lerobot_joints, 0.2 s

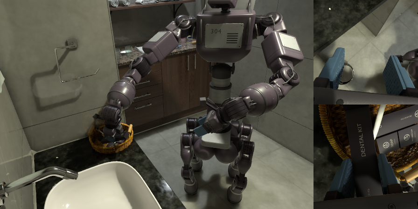R joints 50 40 -45 37 -127 89 93, 635 -492 98, -27 -22 -94, -96 4 26, 37. L joints 57 19 -45 60 -83 66 -67, 664 -46 233, -9 -77 -63, -99 11 1, 63. Torso joints 306. Camera 1478 51 771, -84 -29 -46, -30 95 -6
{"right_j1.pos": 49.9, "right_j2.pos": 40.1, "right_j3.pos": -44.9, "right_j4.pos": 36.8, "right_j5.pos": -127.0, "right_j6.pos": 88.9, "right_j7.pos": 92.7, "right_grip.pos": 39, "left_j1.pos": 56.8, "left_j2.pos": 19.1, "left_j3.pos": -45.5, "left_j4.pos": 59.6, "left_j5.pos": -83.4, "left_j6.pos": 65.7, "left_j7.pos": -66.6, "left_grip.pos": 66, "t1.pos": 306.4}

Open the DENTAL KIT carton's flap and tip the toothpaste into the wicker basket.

{"right_j1.pos": 49.0, "right_j2.pos": 41.9, "right_j3.pos": -40.8, "right_j4.pos": 35.6, "right_j5.pos": -121.3, "right_j6.pos": 87.9, "right_j7.pos": 86.5, "right_grip.pos": 33, "left_j1.pos": 56.8, "left_j2.pos": 19.0, "left_j3.pos": -45.4, "left_j4.pos": 59.5, "left_j5.pos": -83.3, "left_j6.pos": 65.7, "left_j7.pos": -66.6, "left_grip.pos": 66, "t1.pos": 306.5}
